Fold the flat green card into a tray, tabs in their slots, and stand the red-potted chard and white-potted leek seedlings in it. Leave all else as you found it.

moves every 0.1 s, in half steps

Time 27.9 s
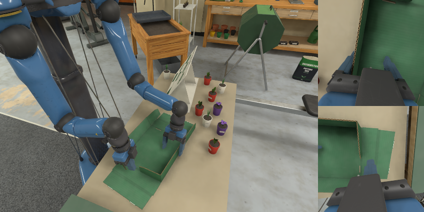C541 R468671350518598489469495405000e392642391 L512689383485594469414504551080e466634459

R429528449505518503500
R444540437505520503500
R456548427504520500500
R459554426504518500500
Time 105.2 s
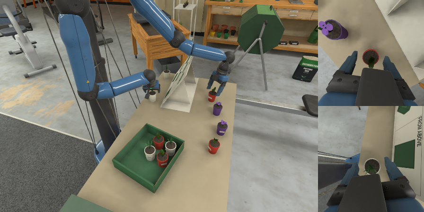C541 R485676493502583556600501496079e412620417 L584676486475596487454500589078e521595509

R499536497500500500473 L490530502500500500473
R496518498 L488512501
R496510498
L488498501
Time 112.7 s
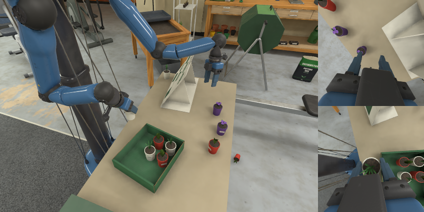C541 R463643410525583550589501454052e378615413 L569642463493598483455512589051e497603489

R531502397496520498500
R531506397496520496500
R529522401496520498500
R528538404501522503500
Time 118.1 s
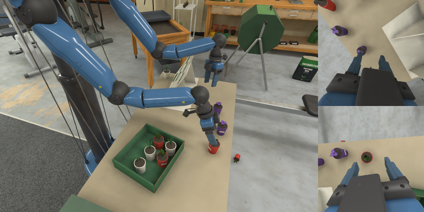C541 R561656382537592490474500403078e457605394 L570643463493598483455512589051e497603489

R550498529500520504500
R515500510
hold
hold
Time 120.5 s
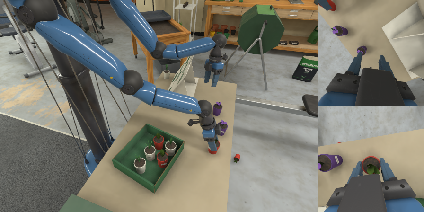C541 R565679384535593488468500405052e471594396 L570643463493598483455512589051e497603489

R500502500500500500496
R502502501500500500508
hold
hold
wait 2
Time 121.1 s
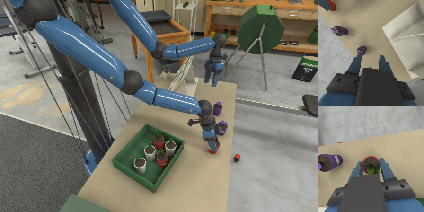C541 R565679385535593488468500405052e471594396 L570643463493598483455512589051e497603489

R493476501 L505492521497484501527
R482450505 L513484540497468501500
R469442509 L516480548497464501500
R461442512 L513480549497462501500
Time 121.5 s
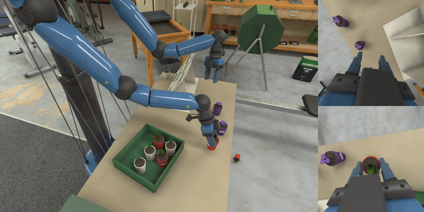C541 R562672385535593489468500405052e462602397 L572640468495598481442513580051e498603493

R454448513 L513482546496462503500
R448454514 L513482542495464502500
R445456515 L513482540496464500500
R445454515500500500500 L511486541497462501500
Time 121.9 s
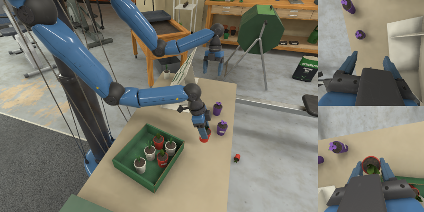C541 R550659388535593488468500405052e450610398 L575635479501597476420515558078e498603498

R444454514 L507486539497462501500
R444456514 L506484537496464500500
R445456515 L506484537496464500500
R445458515 L505488536496464500500
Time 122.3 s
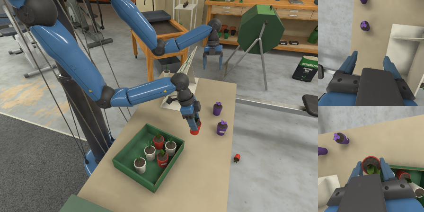C541 R538648392536593488468501405052e440615400 L577631488507596475407516532078e498604502

R438472516 L504488533494464499500
R433488518 L502488532494464499500
R430496514 L500488531496464500500
R429498507 L500488531496464500500
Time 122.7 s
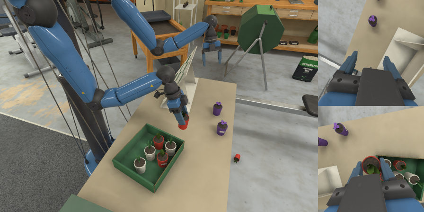C541 R524644395536593488468500405052e428618400 L577628495515595474401517504078e495605505

R428500500 L499488533494462499500
R428502496 L497488532495462497500
R429502489 L496490531495464497500
R428502482 L496490531495464497500
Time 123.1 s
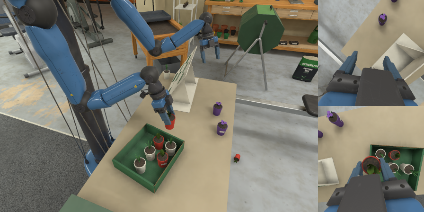C541 R508643394536593488468500405052e413621400 L577625502524594475405518475078e492607507

R429504480 L495490533495464497500
R429504480 L493490532493464496500
R428502480 L491490531494464495500
R429504480 L490490533496464496500
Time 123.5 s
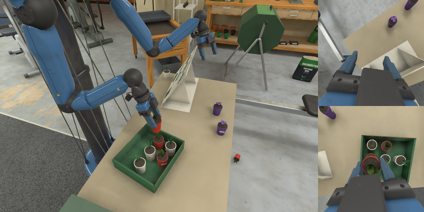C541 R492643390535593489468500405052e397621401 L576623509533592478416518449078e488610509

R436516484 L489490535495464497500
R445530486 L488488534494464495500
R451542487 L485490535494464495500
R455550487 L484490537496464496500
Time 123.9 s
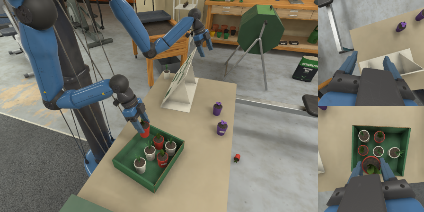C541 R479649386535593489468500405052e382618403 L573620517542590485434518427078e483612510

R459558488 L481490538496464496500
R464558491 L479490538494464495500
R478538496 L476490539494464495500
R492514498 L471490539494464495500
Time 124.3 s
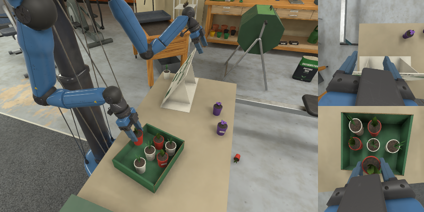C541 R472659385535593488468500405052e373615407 L568617526548587493457516411078e478614511

L470490543496464494500
L465492543496466494500
L443500543500478496500
L419514542504492500500
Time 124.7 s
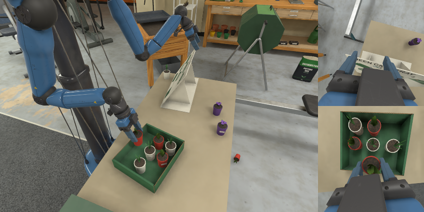C541 R472660384535593488468500405052e373614407 L559615535552585503480516403078e470617511

L411536540504506504500
L414554538503518508500
L421568537503524513500
L428574538501524516500
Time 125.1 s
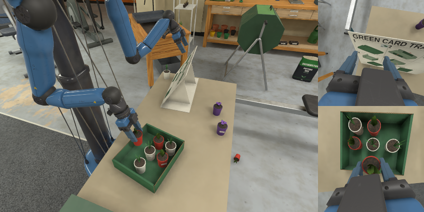C541 R472660384535593488468500405052e373614407 L540625544548588500469517406078e456620508

L429578539498522517500
L429578540497520519500
L429576540496518518500
L429578540496516518500
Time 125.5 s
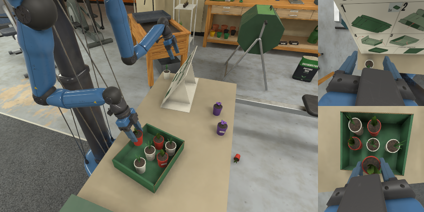C541 R472660384535593488468500405052e373614407 L525642553536593491453509412078e451621507

L429578540495514520500
L437572538495512520500
L462546523
L487516507500502504500
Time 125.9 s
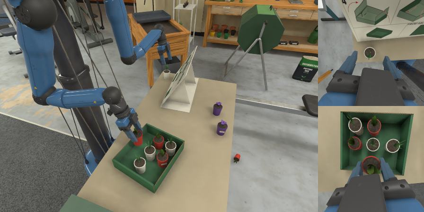C541 R472660385535593488468500405052e373614407 L512656560524596485445500416078e450621508

hold
hold
L500502500
hold
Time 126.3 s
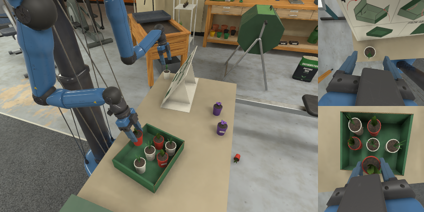C541 R472660384535593488468500405052e373614407 L512656560523596485445500417078e450620508

L502504501
L504506502
hold
hold
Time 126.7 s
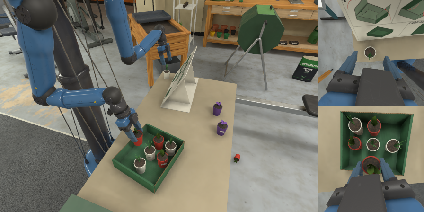C541 R472660385535593488468500405052e373614407 L512657560523596485445500417078e451620508

hold
R500542500 L500540500
R500580500 L500580500
R500582500 L501596498
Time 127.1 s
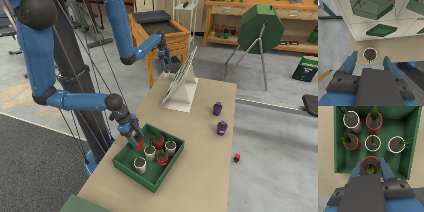C541 R472668384535593488468500405052e373614407 L512665560523596485445500417078e450621507

R500564500 L501588498
R500542500 L500562500
R498524499500500500514 L499534502500500500473
L499516502
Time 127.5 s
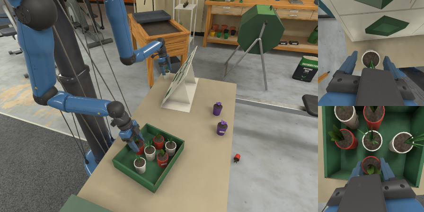C541 R472678384535593488468500405052e374615407 L512679560522596484445499417078e449621507

R499506502 L500508500
R499504502
hold
hold
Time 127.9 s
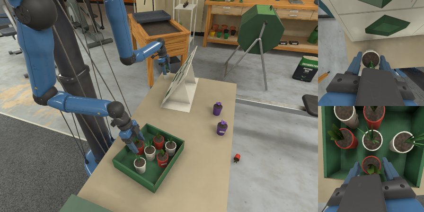C541 R472678385535593488468500405066e373615407 L512679560523596485445500417052e449621507

L500502500500500500497
hold
hold
L500502500500500500496
L500502500500500500508
hold
L498502499
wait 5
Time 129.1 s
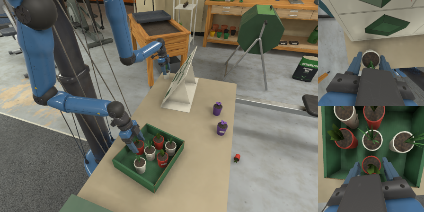C541 R472678385535593488468500405066e373615407 L512679560523596485445500417052e449621507

R500472500 L501468485
R500442500500500500512 L504436466501504503500
R501432498 L503440436499508506500
R502432496 L504460411498510508500
